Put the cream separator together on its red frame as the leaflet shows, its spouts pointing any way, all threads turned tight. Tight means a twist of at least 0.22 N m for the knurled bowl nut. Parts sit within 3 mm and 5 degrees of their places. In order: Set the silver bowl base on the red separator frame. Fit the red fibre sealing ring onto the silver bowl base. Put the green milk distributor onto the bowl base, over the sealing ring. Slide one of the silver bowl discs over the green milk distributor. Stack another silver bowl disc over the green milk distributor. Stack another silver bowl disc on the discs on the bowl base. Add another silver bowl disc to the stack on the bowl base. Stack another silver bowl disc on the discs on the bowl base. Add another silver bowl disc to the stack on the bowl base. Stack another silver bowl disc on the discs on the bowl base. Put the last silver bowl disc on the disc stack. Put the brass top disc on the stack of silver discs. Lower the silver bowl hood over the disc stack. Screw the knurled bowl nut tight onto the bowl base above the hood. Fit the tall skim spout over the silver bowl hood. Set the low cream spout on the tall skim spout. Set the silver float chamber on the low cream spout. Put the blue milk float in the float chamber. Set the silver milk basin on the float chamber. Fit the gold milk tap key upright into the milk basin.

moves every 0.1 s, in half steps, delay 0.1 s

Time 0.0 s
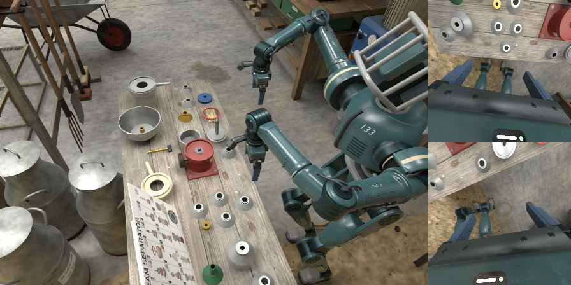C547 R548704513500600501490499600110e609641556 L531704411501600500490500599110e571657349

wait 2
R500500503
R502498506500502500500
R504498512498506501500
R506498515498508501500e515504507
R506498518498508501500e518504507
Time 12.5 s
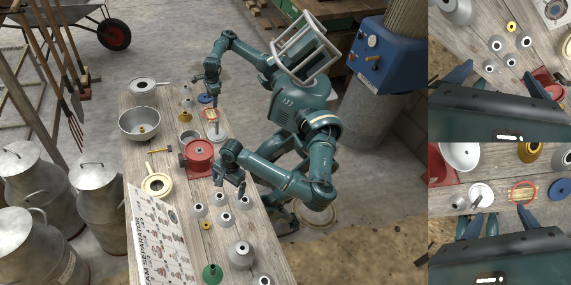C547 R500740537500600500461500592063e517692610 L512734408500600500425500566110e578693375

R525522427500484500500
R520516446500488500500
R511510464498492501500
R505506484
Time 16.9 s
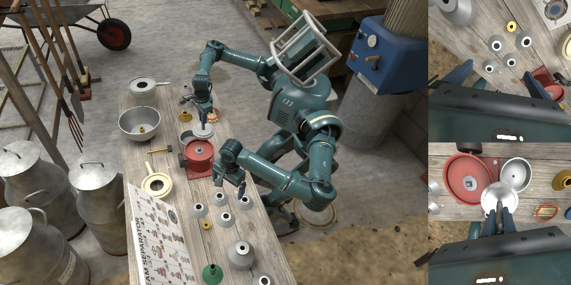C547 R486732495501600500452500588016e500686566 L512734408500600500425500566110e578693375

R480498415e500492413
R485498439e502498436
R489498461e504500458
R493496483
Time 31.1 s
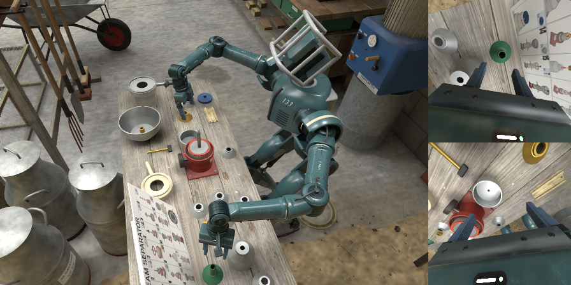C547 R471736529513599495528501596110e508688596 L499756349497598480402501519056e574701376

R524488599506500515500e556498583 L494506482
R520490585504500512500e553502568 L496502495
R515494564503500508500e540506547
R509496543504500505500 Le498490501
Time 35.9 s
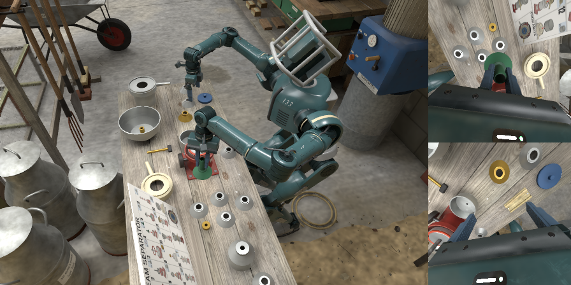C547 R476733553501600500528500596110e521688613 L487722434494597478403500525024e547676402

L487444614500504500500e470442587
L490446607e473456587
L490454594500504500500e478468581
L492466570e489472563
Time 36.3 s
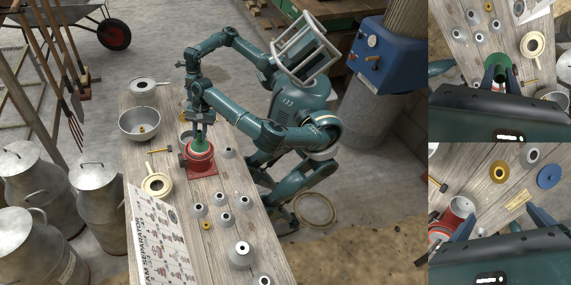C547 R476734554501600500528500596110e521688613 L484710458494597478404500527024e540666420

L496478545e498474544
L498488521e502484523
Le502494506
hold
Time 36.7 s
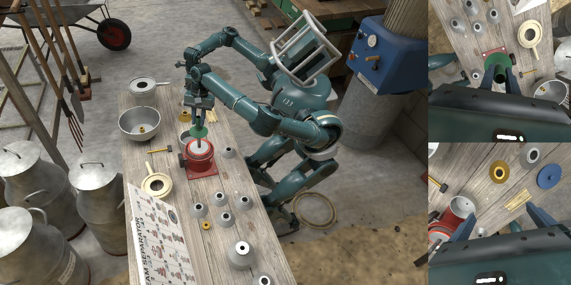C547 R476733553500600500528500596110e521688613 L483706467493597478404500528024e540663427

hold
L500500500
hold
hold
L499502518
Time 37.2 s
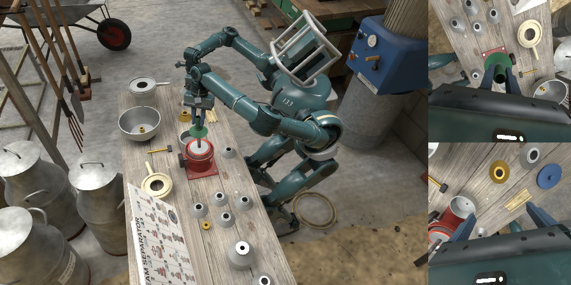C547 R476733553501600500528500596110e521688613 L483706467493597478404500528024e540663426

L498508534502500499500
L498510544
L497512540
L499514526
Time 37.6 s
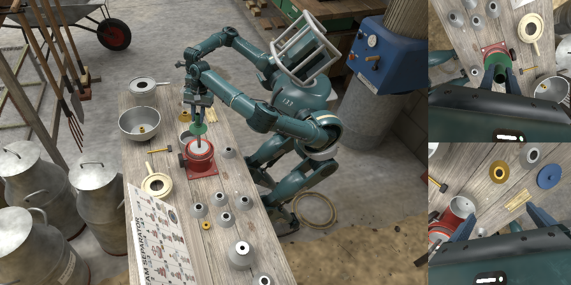C547 R476733554501600500528500596110e521688613 L482709475494598479404500528024e537664432

L500518510
L500520500
L500522500
L500526500
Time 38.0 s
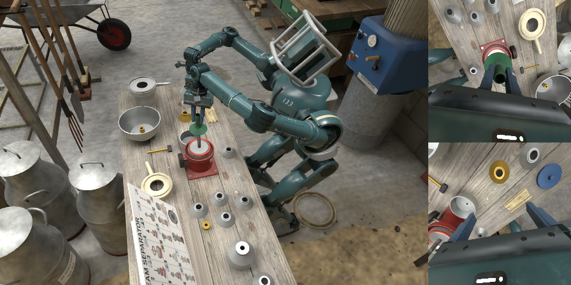C547 R476733553501600500528500596110e521688613 L482713476494598479404500528024e536666432

L500528500
L500532500
L500536500
L500546500
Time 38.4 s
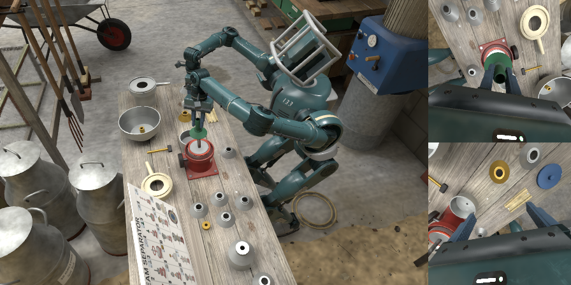C547 R476733553500600500528500596110e521688613 L482720476494597479404500528024e535668431

L500558500
L499564498
L497562500
L498550501e493518500
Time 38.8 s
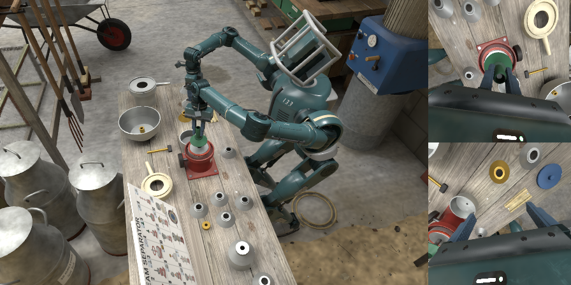C547 R476733553500600500528500596110e521688613 L482733476494598479404500528024e533674429

L498538501e496512501
L500528500500500500500e496510501
L500522500e496510498
L500512500e499504498
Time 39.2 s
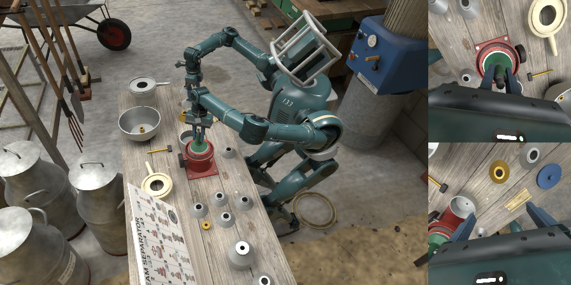C547 R476733553500600500528500596110e521688613 L483740476494598478404501528024e532676429

hold
hold
L498502501500500500513
hold
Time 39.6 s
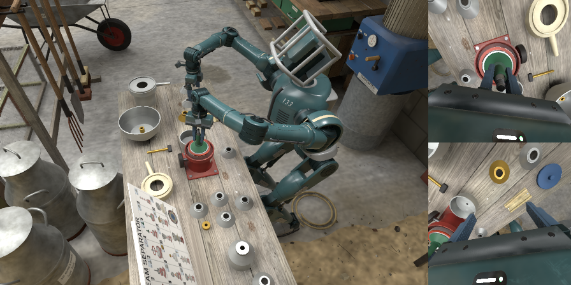C547 R476733553500600500528500596110e521688613 L483741476494597478404501528024e532677429

L499502498
hold
hold
hold
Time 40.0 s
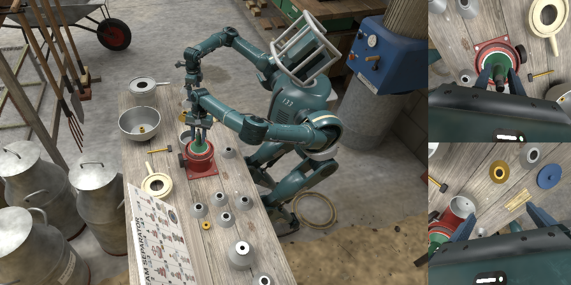C547 R476733553501600500528500596110e521688613 L482741476494597478404501528037e532677429

R509508486501494502460 L501482502
R522518469501486502460 L502462499
R536528451500478500460 L501446484502502499500
R547538436500472500461 L499444466503504498500
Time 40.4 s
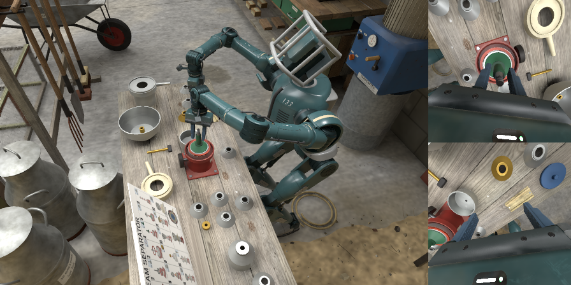C547 R479736549500600500521500598095e520688612 L482736475494597478404501528037e532675429

R556546421500466500500 L497464435506510498500
R561548415500462500500 L498490410508514497500
R562550412500462500500e460502450 L502504392509516496500
R563550414499462498500e459502441 L507508388509516496500
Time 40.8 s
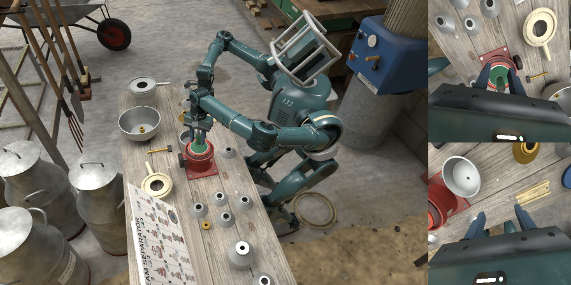C547 R491746532499600501495499600060e514690606 L482730460495599484407501536037e537673418

R563550414499462498500e457508432 L521510390509516496500
R563550414500462500500e456512420 L535510392508516494500
R563550414500462500500e459516414 L551508398506514495500
R561550415500462500500e463520406 L563508404506514495500
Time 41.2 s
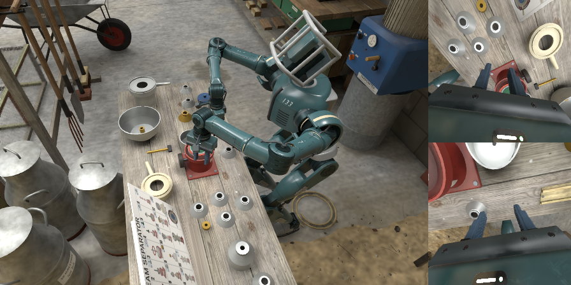C547 R507758511500600501464499593060e503692585 L490732434497600492412501548037e553678394

R555546422498466501500e472520411 L569508409508514497500
R547540433498470501500e481518420 L573506414508512497500
R534528452499478498500 L567506423506510495500
R522516469499486498500 L558504434505510496500
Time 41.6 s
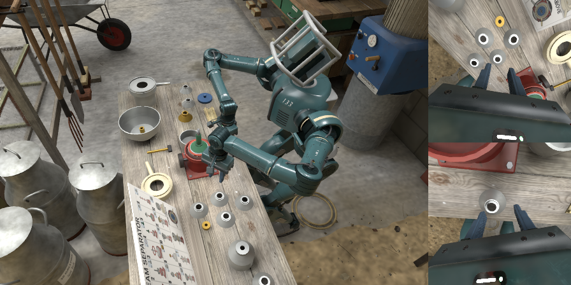C547 R517766498499600500445499584060e499695571 L503733417498600497417500555037e567682383

R509510486 L543504454503508498500
R504504495 L529502469503504498500
L514500485500502497500
L504500495
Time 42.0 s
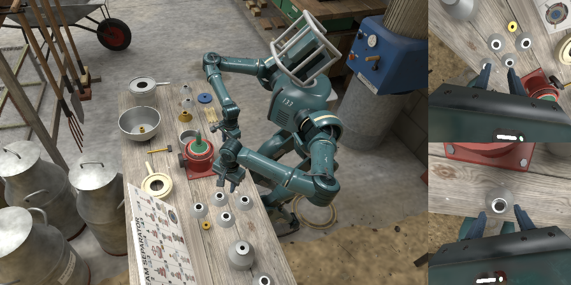C547 R519768495500600500442500582060e498697566 L512734408500600501420499559037e580687376

hold
hold
hold
R500512500
R500524500500500500490
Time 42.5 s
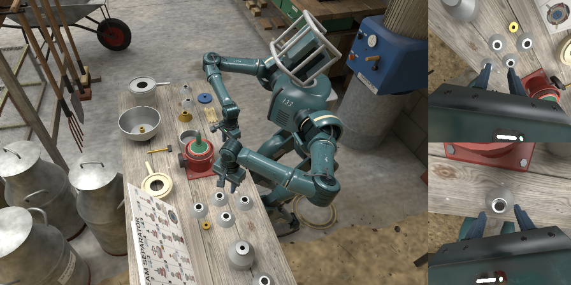C547 R518768495500600500442500582060e498697566 L512734408500600500420500559037e579686376

R500530500
R500530500
R501526502
R501520502
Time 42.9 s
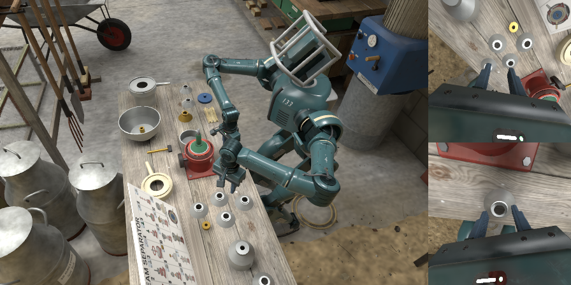C547 R518774495500600500442500582050e497701565 L512734408500600500419500559037e579686376

R500510500
hold
hold
R500500500500500500473
hold
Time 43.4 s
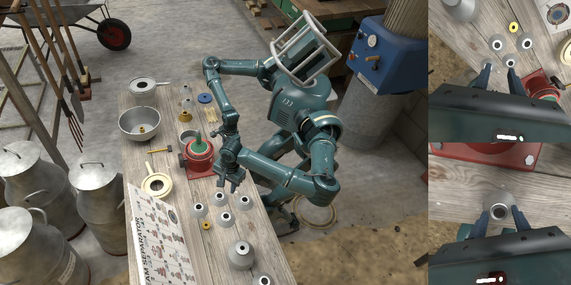C547 R519776495500600500442500582050e497702565 L512734408500600500419500559037e579686376

hold
hold
hold
hold
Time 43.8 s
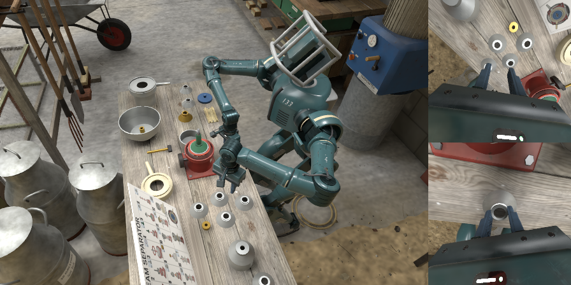C547 R519776495500600500442500582033e497702565 L512734408500600500419500559037e579686376

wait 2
R500480500
R499458498
R491434492 L500500500
R484414482500504500500
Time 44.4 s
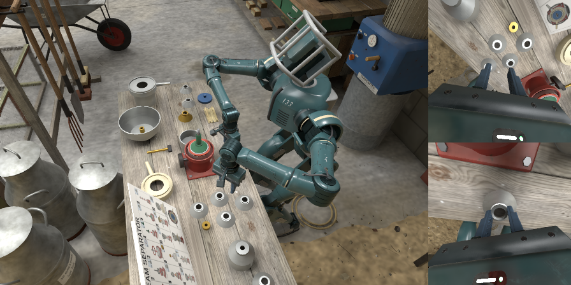C547 R518770495500600500442500582032e498698565 L512734408500600500419500559037e579686376

R477398475500506500500
R471392471501506502500e508442484
R469390468501506502500e511442477
R469390468500506500500e514442475
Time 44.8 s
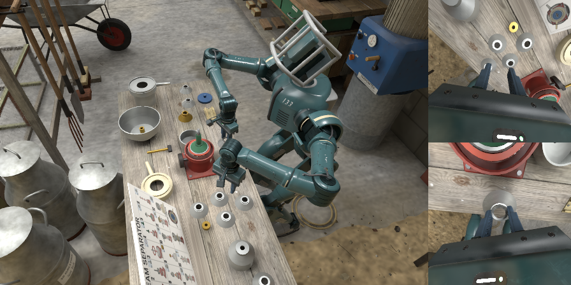C547 R514751490499600500445500584032e499689564 L512734408500600500419500559037e579686376

R469390468500506500500
R469390468500506500500
R473400470500506500500
R477414475500506500500
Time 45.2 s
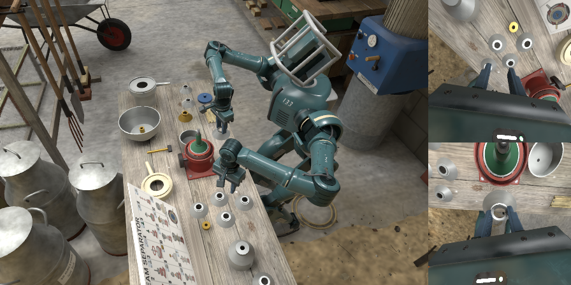C547 R507725483500600500449500586032e503675556 L512734408500600500419500559037e579686376

R483438483
R489460488
R495480494
hold
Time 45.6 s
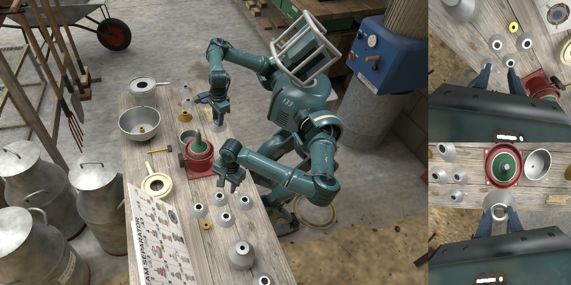C547 R504712479500600500451500587032e505672553 L512734408500600500420500559037e579686376

hold
hold
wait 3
R479502498
R458502496
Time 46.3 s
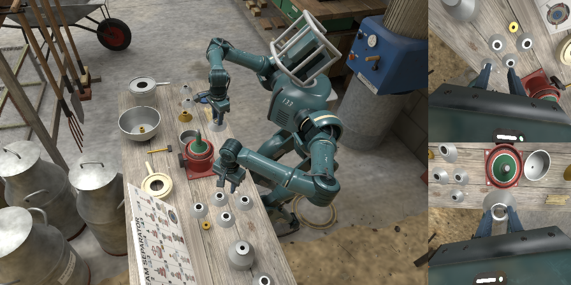C547 R503712479500600500451499587032e504672553 L512734408500600500419500559037e579686376

R434504494
R421508494
R426522495
R442538496
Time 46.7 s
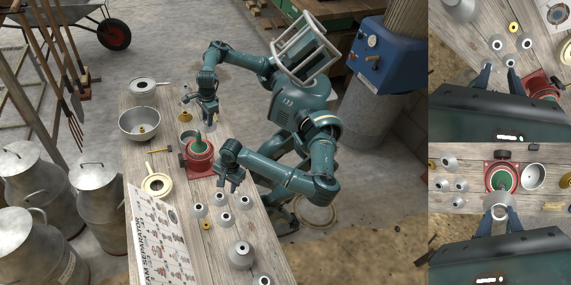C547 R489714478501600501451500587032e503675549 L512734408500600500419500559037e579686376

R468556497e492522496
R487564500
R498558501
R501548502
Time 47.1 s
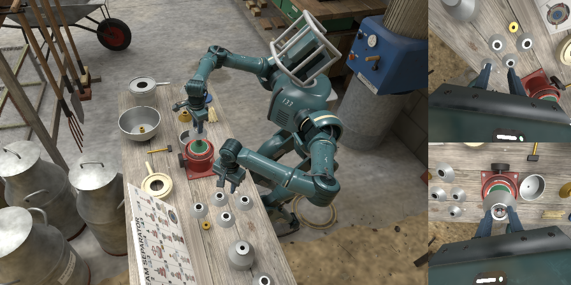C547 R483724477500600501451500587032e502679549 L512734408500600500419500559037e579686376

R501542502
R500540500
R500548500
R500554500
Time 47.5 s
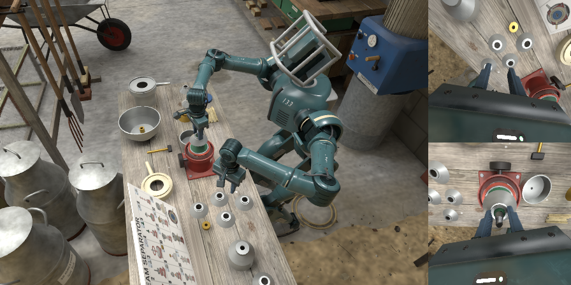C547 R483734477500600501451500587032e500684550 L512734408500600500419500559037e579686376

R500548500
R500530500
R500514500
hold
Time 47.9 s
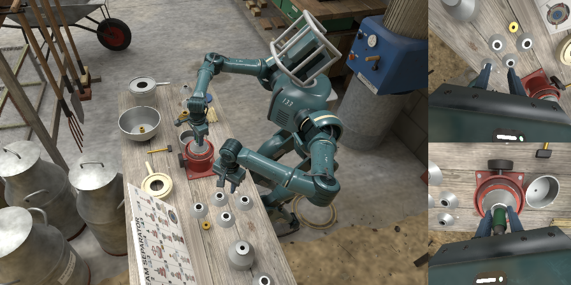C547 R483743477500600500451500587032e499689551 L512734408500600500419500559037e579686376

hold
R500486500
R500466500
R500444500
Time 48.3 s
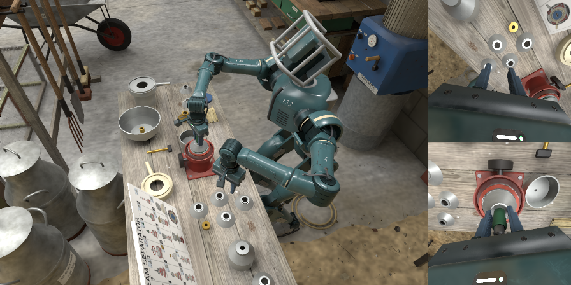C547 R483740477500600500451500587032e500687551 L512734408500600500419500559037e579686376

R500434500
R500434500
R499434498
R499434498
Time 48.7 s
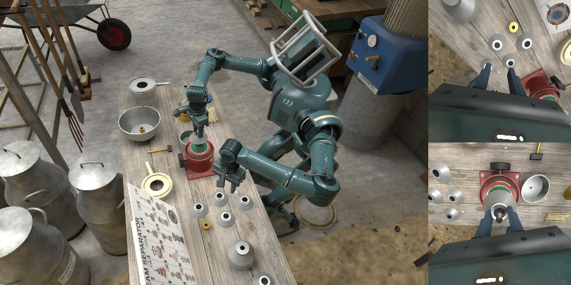C547 R483728477500600500451500587032e501683550 L512734408500600500419500559037e579686376

R500436500
R503444500e512468493
R508456501
R528474501
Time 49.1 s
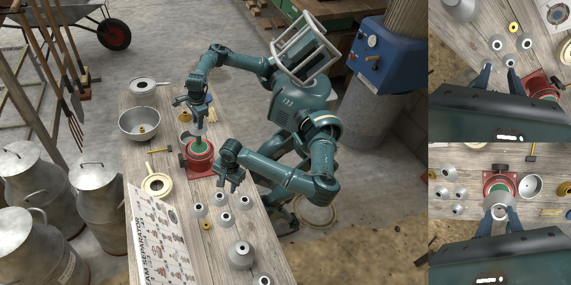C547 R483715477500600500451500587032e503676548 L512734408500600500419500559037e579686376

R551490505
R572498507
R580500508
R566500506
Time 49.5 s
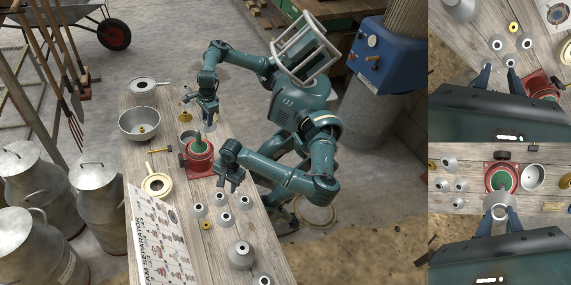C547 R498713479499600501451499587032e504673552 L512734408500600500420500559037e579686376

R547500503502500499500
R523502501
hold
R500500500
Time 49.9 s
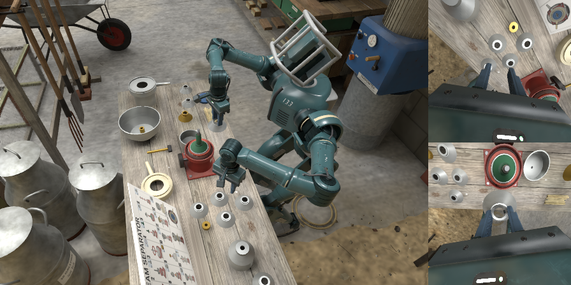C547 R504713479500600501451499587032e504672553 L512734408500600500419500559037e579686376

hold
hold
R500500500
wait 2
R482500499
R458502496
R435504493e499506488
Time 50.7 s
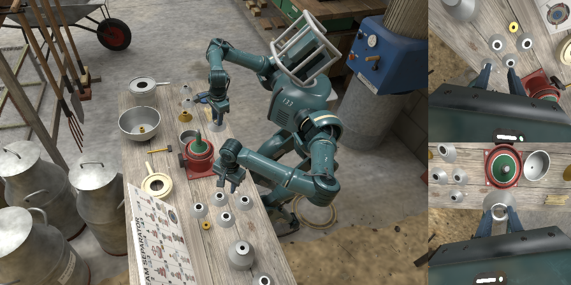C547 R501713479500600501451499587032e504673552 L512734408500600500419500559037e579686376

R422508493e500508483
R425520493500500503500
R439536495
R466552498
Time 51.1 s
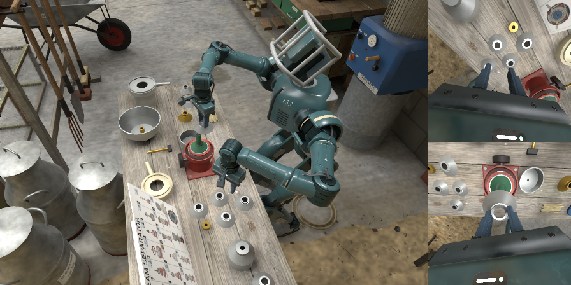C547 R486716477500600501451499587032e503676548 L512734408500600500419500559037e579687376

R488564501
R498558501
R500546500
R502540499
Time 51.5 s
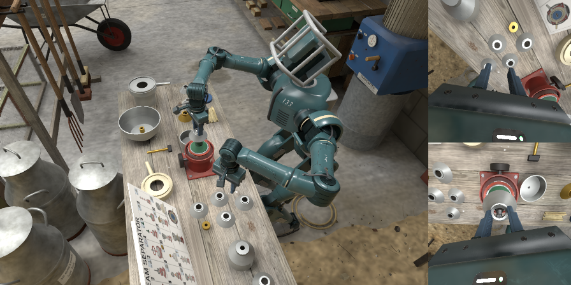C547 R483728477499600501451499587032e501682549 L512734408500600500419500559037e579687376

R500542500
R500550500
R500554500
R500546500
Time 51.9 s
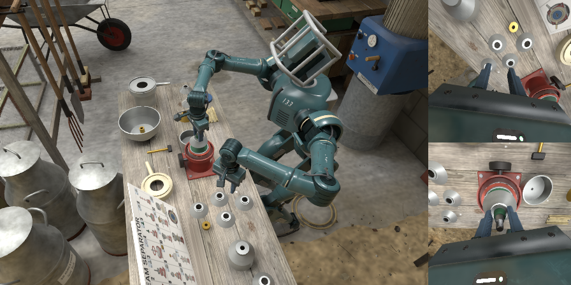C547 R483738477499600501451499587032e500687550 L512734408500600500419500559037e579687376

R500530500
R500514500
hold
hold
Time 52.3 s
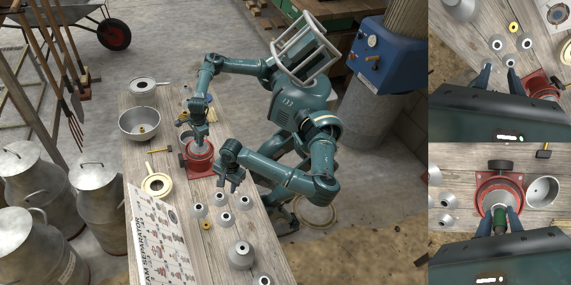C547 R483743477499600501451499587032e499689550 L512734408500600500419500559037e579686376

R498486501
R498466501
R500444500
R500436500
R500434500
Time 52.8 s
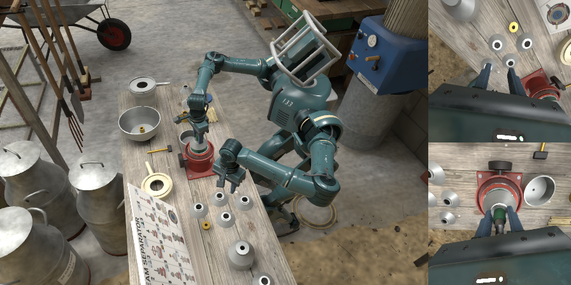C547 R483737477499600501451499587032e500686550 L512734408500600500419500559037e579687376

R500434500e511466494
R500434500e512464493
R502436499e513466490
R502446499
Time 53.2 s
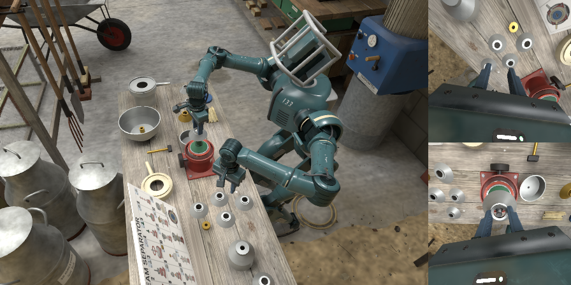C547 R483723477499600501451499587032e502679549 L512734408500600500419500559037e579686376

R510458500
R530478503
R551492505
R569498506500500497500
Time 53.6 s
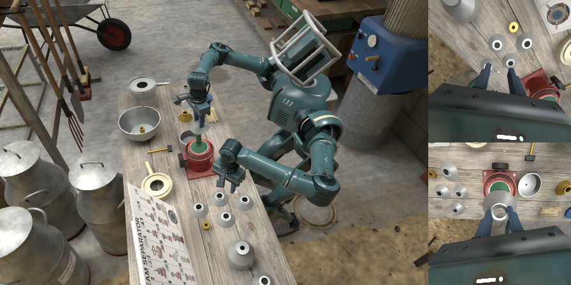C547 R486714477499600501451499587032e504674549 L512734408500600500420500559037e579686376

R579498509
R568500507502500499500
R545500504
R523502501
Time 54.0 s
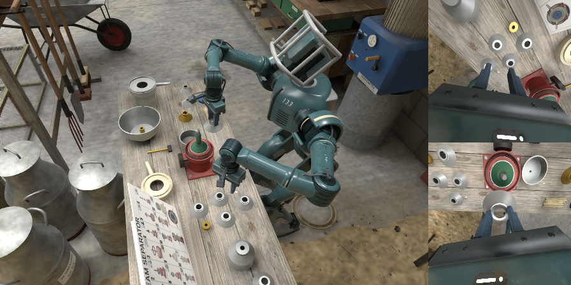C547 R501713479499600501451498587032e504672552 L512734408500600500419500559037e579686376

hold
hold
hold
hold
hold
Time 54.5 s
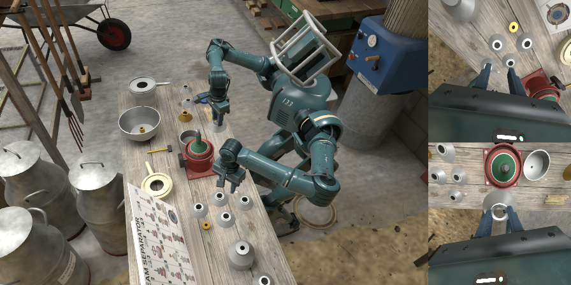C547 R504714479500600502451498587032e504672553 L512734408500600500419500559037e579686376

hold
R482500499
R462502496
R441504494e500504490
R426506495
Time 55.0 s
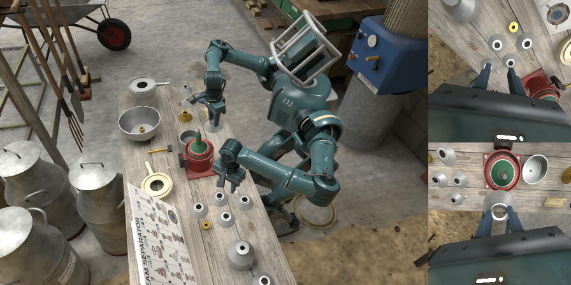C547 R496714479500600502451498587032e504673551 L512734408500600500419500559037e579686376

R426514495
R438530494
R462548496
R484560499
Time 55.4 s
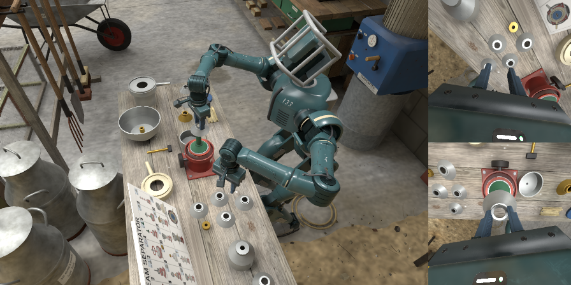C547 R484718477501600502451499587032e503676548 L512734408500600500419500559037e579686376

R496554501
R500542500
R503536500
R503538500
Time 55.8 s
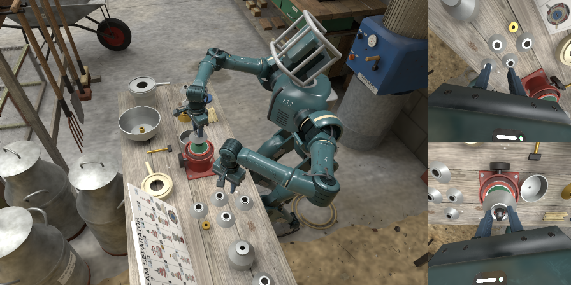C547 R483730477500600502451499587032e501682549 L512734408500600500419500559037e579686376

R500546500
R500552500
R500546500
R498532501
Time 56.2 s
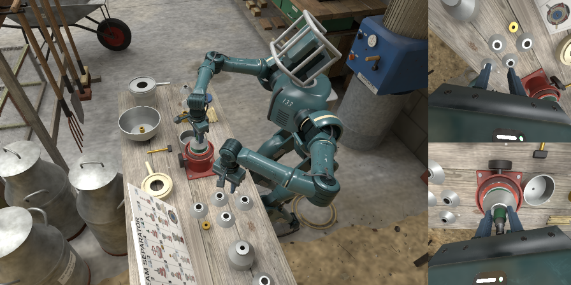C547 R483740477500600502451499587032e500687550 L512734408500600500419500559037e579687376

R500516500
hold
hold
hold
R500498500500500500513
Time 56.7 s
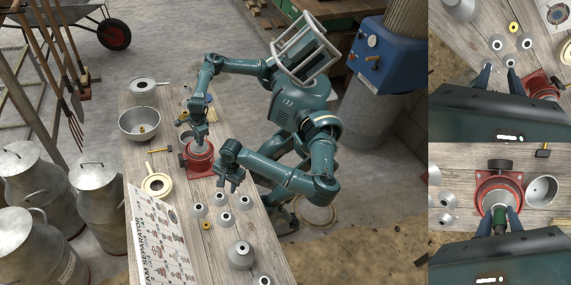C547 R483742477500600502451499587032e499689550 L512734408500600500419500559037e579687376

hold
hold
hold
hold
